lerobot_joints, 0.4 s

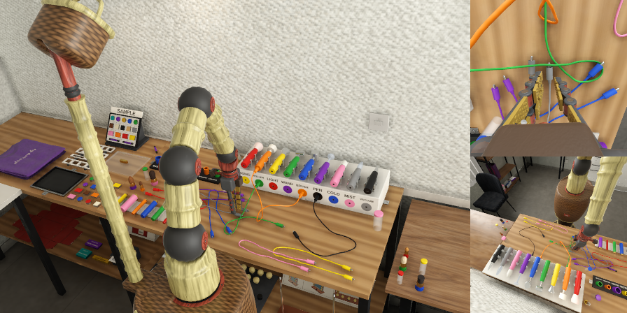R joints -16 19 40 92 0 29 102, 536 144 45, -1 -1 -100, -100 -7 1, 22. Torso joints 246. Base. Camera -702 -671 1319, 70 44 -57, 46 -88 -11
{"j1.pos": -15.9, "j2.pos": 19.0, "j3.pos": 40.3, "j4.pos": 91.8, "j5.pos": -0.2, "j6.pos": 29.1, "j7.pos": 101.9, "grip.pos": 17, "t1.pos": 246.2, "forward.pos": 0.0, "left.pos": 0.0, "turn_left.pos": 0.0}

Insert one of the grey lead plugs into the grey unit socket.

{"j1.pos": -15.8, "j2.pos": 21.0, "j3.pos": 41.4, "j4.pos": 90.9, "j5.pos": -0.2, "j6.pos": 26.6, "j7.pos": 101.9, "grip.pos": 17, "t1.pos": 246.3, "forward.pos": 0.0, "left.pos": 0.0, "turn_left.pos": 0.0}
